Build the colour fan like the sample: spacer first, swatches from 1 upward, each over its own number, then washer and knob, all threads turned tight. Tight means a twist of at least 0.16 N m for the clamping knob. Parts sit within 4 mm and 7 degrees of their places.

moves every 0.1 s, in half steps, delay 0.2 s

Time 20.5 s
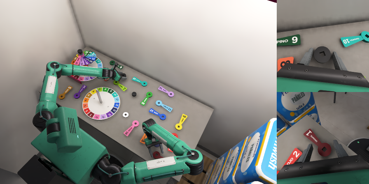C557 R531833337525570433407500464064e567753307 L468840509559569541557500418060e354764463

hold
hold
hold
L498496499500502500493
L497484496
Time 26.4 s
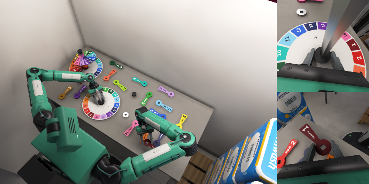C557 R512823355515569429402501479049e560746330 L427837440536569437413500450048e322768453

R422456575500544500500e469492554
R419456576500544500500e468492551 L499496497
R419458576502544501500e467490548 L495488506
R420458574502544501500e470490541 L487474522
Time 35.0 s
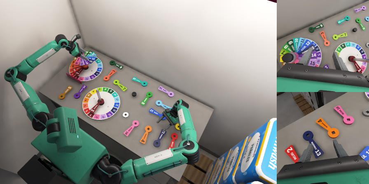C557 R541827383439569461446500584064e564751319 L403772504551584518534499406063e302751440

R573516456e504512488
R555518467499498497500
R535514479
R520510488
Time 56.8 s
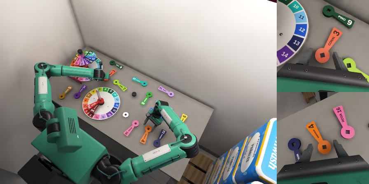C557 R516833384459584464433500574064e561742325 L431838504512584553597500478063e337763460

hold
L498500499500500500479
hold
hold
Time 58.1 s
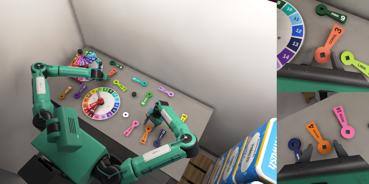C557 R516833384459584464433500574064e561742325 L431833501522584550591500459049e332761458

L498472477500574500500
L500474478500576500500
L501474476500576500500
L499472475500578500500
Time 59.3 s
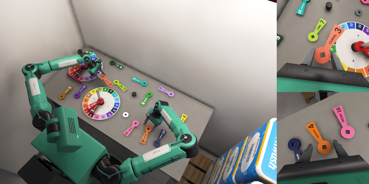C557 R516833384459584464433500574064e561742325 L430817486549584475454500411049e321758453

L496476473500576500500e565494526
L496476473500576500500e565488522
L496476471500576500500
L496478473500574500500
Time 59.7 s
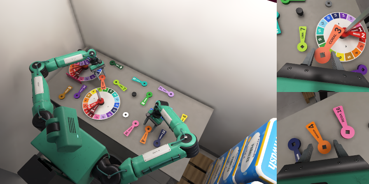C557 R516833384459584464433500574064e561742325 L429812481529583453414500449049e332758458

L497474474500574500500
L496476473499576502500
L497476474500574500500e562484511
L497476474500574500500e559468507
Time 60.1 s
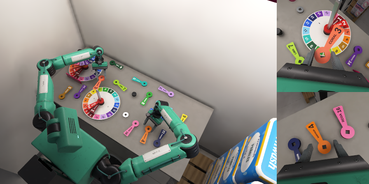C557 R516833384459584464433500574064e561742324 L428807476501583445400501500049e344756462

L496476473500574500500e555448503
L495474470502572501500e552440499
L496470469500566500500e543438495
L496468464500556500500e528452494
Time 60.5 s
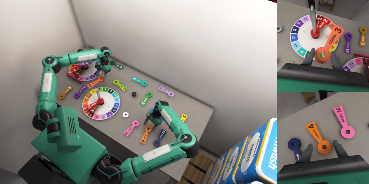C557 R516833384459584464433500574064e561742325 L427803471472583452414501552049e355750463

L495464462500544500500e521456493
L495460453500526500500e507454490
L494454441e496460489
L493448425e485468490
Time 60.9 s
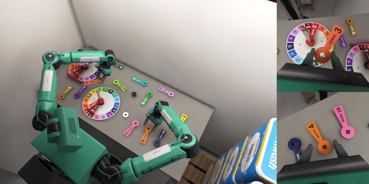C557 R516833384459584464433500574064e561742325 L426796464456583466439500579049e360738461

L491450415e487474491
L493470420500500500500e492482494
L493492434
L496506453
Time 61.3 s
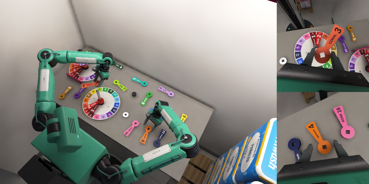C557 R516833384459584464433500574064e561742325 L425787448456584467441500581049e357730459

L498508472
L498506486
hold
hold
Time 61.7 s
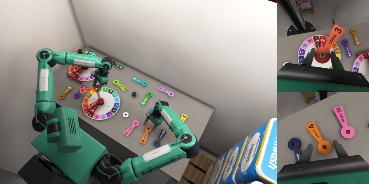C557 R516833384459584464433500574064e561742325 L424788440456583467441500581049e357729459

hold
R498512499 L497502501
R496526498e501528512 L495508502
R496534498e504538504 L496514503
R498534499e503540508 L498518499
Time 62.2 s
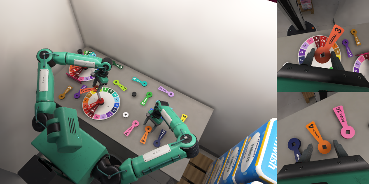C557 R516835384459584464433500574064e561744325 L424789440456583467441500581049e356730459

R499528497 L499520497
R499518497500500500496 L499522497
R498508499 L498528499501498498500
R498502499500500500480 L498538499
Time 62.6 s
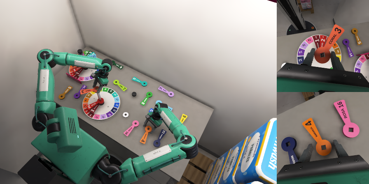C557 R515842384459584464433500574064e562750326 L424793440456583467441500581049e356732460

L499562497e510524507
L499584497e518532509
L499596497e521540511
R500498500500500500493 L499598497
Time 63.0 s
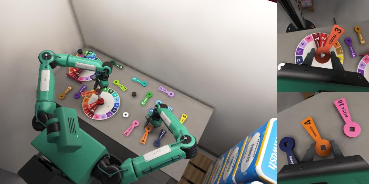C557 R515843384459584463433500574049e562750326 L424801440457584467440501580049e357735460

L499590497
R498496499 L499576497
R494482499 L497554496
R484466505 L499534497
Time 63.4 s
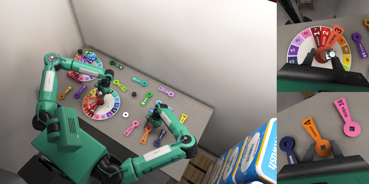C557 R515843385459584463433500574049e562750326 L424821440456584467440500580049e360744463

R461446521500506500500 L497514496
R438430534500512500500e484466528 L497504496500500500515
R420424547500522500500e478458534
R410426554500534500500 Le509498500
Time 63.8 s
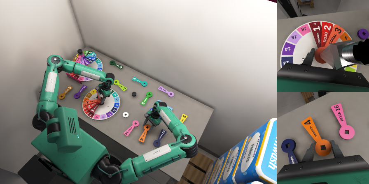C557 R510835388458584465435500576049e560745328 L424829440457584467440500580049e361749463

R410432555500542500500
R410436554501546503500 L502494501
R410442554501548503500 L510488507
R410442554501548503500e470460532 L521478517
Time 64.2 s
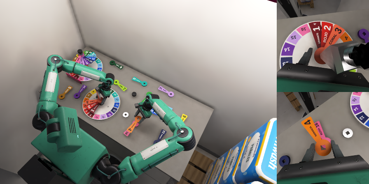C557 R494821398453584474452501588049e557738333 L423830440456584467440501580064e362748463

R410444554500548500500 L527468540
R410444555500548500500 L524462564500498500500
R410446555502546501500 L500468580500494500500
R410446555502546501500e444440539 L466480586500490500500e474494498
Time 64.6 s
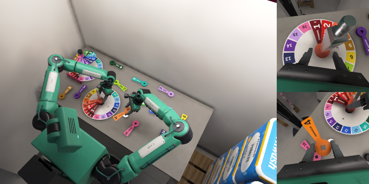C557 R476810409446584491485501599049e551730339 L427826445456584467440500580064e364747463

R408448554502548501500e432430542 L426492577502484501500e439496496
R408448554500548500500e419424540 L396498560502478501500e412502492
R408450554500546500500e408424541 L379504536502476501500e392508484
R410452555502544501500e396426537 L375506518500476500500e385512476
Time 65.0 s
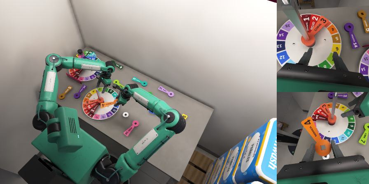C557 R457799421446584509519501598049e539716347 L422822462459584464434501575064e358745463

R410458554502536501500e394438538 L374508502500476500500e382514468
R413466553502528501500e396456537 L375510491502474501500e380516458
R426480546500518500500 L377510481502474501500
R439496537500512500500 L376512476501476503500
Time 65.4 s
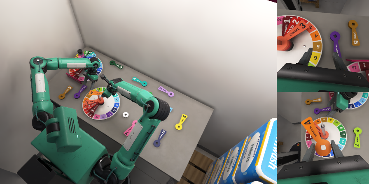C557 R436789435452584526549501587049e512698357 L393824467467584456421501561064e326748455

R460506522 L377512469499476502500
R479508512 L378514466500476500500
R494504504 L386516463500478500500
R498502499502500501500 L396518466501484503500
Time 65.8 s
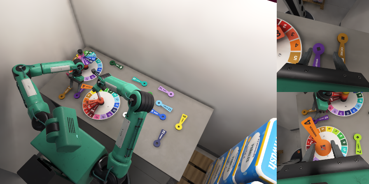C557 R424788442455584529556502583049e503697362 L370826463475584452412500547064e307753444

L415518473501490503500
L432518479
L457516487
L474510494
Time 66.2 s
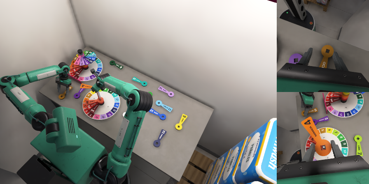C557 R423789443454584530556501583049e502698363 L347831456481584449406500535064e287761425

L488504496
L496500498
hold
hold
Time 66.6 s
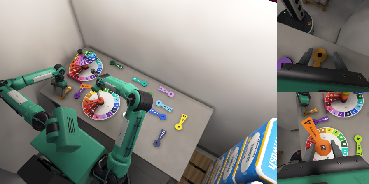C557 R423789443454584530556501583049e502698363 L342833455481584449407500536064e285762423

hold
hold
R502496496
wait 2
R500498496
hold
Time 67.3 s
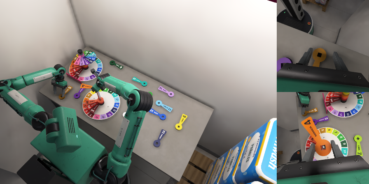C557 R424789443454584530556501583049e502698363 L342833455481584449407500536064e286762423

L502500496500498500500
R499504497497498496500 L506508496500496500500
R498512499496498494500 L510518494500494500500
R498518499 L510526494500494500500
R499518497 L507530495500494500500
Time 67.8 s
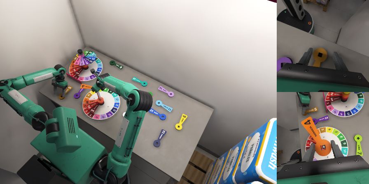C557 R423790442455585528555501583049e502698363 L343835455482584449406500534064e286762423

R500518496 L504526497
R502520496 L501516498500500500496
R502526496 L499508497
R501534498 L499502497501500498482
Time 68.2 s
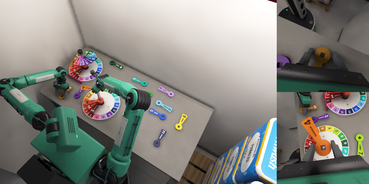C557 R423795443456585528555501583049e500700365 L344841455483584448405500531060e288762426

R501556498
R501576498 L499500497
R501590498
R499592497 L501500498502500501493
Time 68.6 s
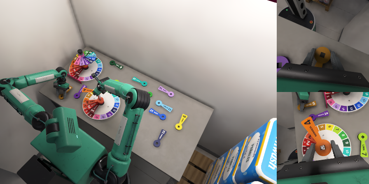C557 R423804443456585528555501583049e499703368 L344841455484584448405501531048e288762426

R500584496 L501500498502500501504
R502570496 L501496498
R501550498 L504486497
R501532498 L512470495500498500500
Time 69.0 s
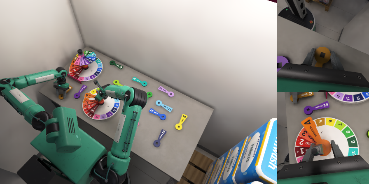C557 R423824442456585528555501583049e496714376 L344841455483584448405500531048e288762426

R502512496 L531446491500492500500
R502502496500500500515 L551428488500486500500
L570422486500472500500
L579426486500460500500
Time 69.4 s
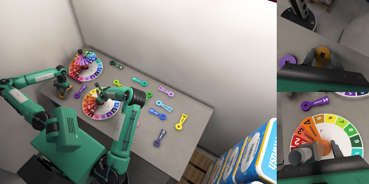C557 R423828442456585528555501583049e495717378 L348834454485584448404500527048e287762425

L580432484498452499500
R500494496 L580436484499448497500
R510488489 L580438484501446498500
R525480481 L580440484500446500500
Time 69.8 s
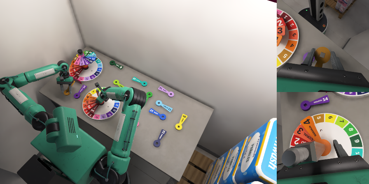C557 R423829443456586527555502583064e496717378 L364819451500584445400500499048e289760427

R557470471 L582442483500446500500
R586468458 L584444484500446500500
R612474451e596482443 L584444484501446498500
R624484448e604494436 L584444484501446498500
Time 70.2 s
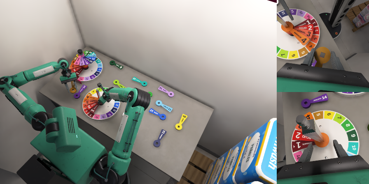C557 R431824439456585528555501583064e501714374 L380807448521584450408499461048e289759428

R630492451 L581446485501446498500
R631496454500504500500 L583448486499446497500
R630500455500514500500 L583450486498446499500e521476520
R624500457500526500500 L586452485500448500500e528470530
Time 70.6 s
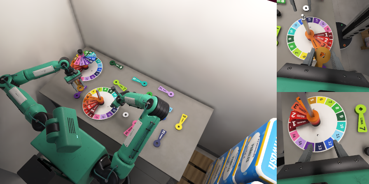C557 R460821428456585529556501583064e528712356 L400795445540584463433500426048e292757431

R615500459500536500500 L584456484501458498500e537464534
R606500463500544500500 L580466484501468498500
R589502471500540500500e513478457 L562480488501480498500
R572502476501534498500e530502457 L546496489500490500500
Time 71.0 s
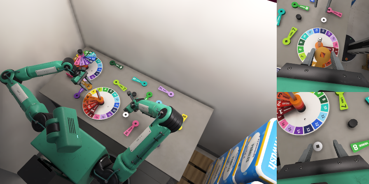C557 R482822420462585537571501570064e536708345 L415787443549584476457499410048e297752436

R565502477501532498500e544518453 L536504491500494500500
R572502476500536500500e554526442 L531506491500496500500
R589504471500542500500e562540430 L521508493
R598506466502548501500e576562411 L513506496
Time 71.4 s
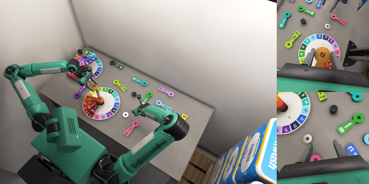C557 R498822416473585545587501550064e541706335 L425786441551584480464499407048e304746441

R605506465503552499500e582586395 L506502496
R607506464503552499500e574602392
R607506464501552498500e560602398
R607508464500552500500e546598404
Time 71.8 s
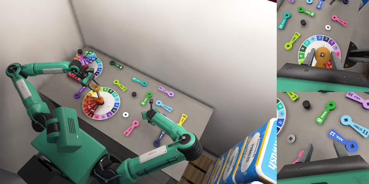C557 R519824409490585552599501517064e556719316 L427788441551584480465499406048e307745443

R607510464502552501500e531594415
R607510464503552499500e521584428
R608510463501550498500e511558443
R607514464501544498500e504532462 L499498497
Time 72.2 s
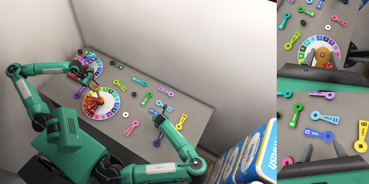C557 R544826401513584552597501475064e567743291 L427788441551584480465499406048e307745443

R604516467503536499500e500518469
R592518468501526498500e500512469
R577518471501516498500e499512475
R555516480500508500500e500512487
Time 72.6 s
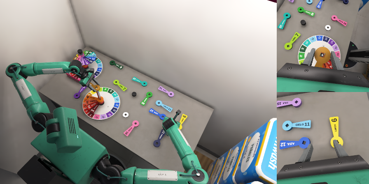C557 R566830394527584547587500450064e567748283 L427788441551584480465499406048e307745443

R533514488e501514489
R517508493e501512494
hold
R500498500501500498500
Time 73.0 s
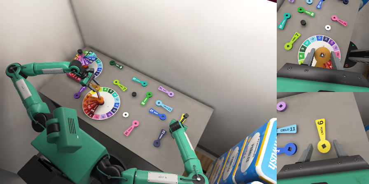C557 R574833391528584546585500447064e567750280 L428788441551584480465499406048e307745443

R498498499
hold
hold
hold
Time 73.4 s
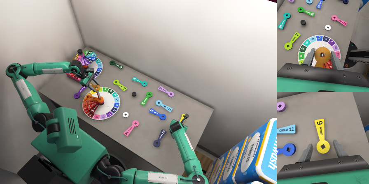C557 R575833391529584546585500447064e567751279 L428788441551584480465499406048e307745443

hold
R496498500
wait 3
R497512501 L499504497
R498526504 L497512496
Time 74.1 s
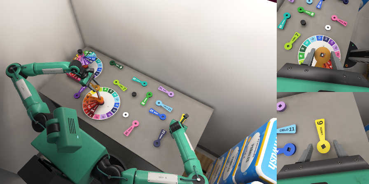C557 R574833391529584546585500447064e567751280 L428788441551584480465499406048e307745443

R498536504500502500500 L497516496
R498534504 L499518497500502500500
R497528501 L499520497
R498518499500500500496 L498520499
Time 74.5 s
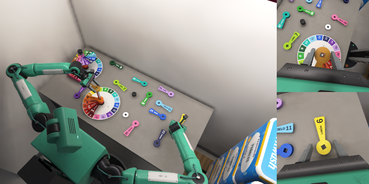C557 R574840392529584546584500446064e568754283 L427791440551584480464499407048e307746443

R499508497 L498522499
R499500497500500500482 L498530499
L499552497
L499570497e502512505
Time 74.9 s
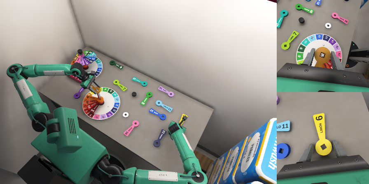C557 R574843392529584546584500446051e568755283 L428795440551584480464499407048e307747444

L499584497e509516509
L499588497e513516511
Re501496507 L497580496e511516510
R498498499 L499566497e513512511
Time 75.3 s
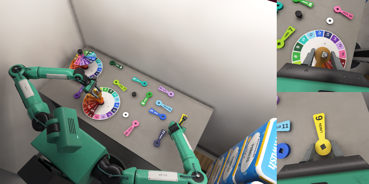C557 R574843392529584546584500446049e568755283 L428811440551584479464499407048e308750444

R493486501 L499548497
R482472504 L499532497
R455454513500498500500
R425444520500494500500e500476522 L499502497500500500516
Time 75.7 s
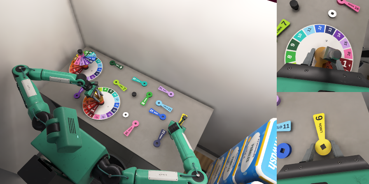C557 R573840393529584546584500446049e568754284 L428824440551584480464499407048e310754446

R402438531500490500500e500472536
R390440537500484500500e498470548 L498500499
R385444538500478500500e496472556
R385448536500472500500e495470555 L496496498
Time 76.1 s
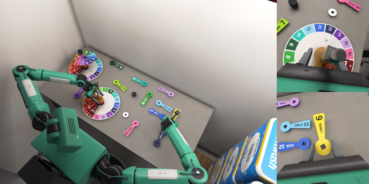C557 R554828399526584548588500452049e568749290 L428825440551584479464499407064e310754447

R385450536500468500500e493472559 L488490501
R385454536500468500500e491472563 L478482509
R385454536499468502500e486470567 L461468521
R385456536499466502500e484470568 L451460531
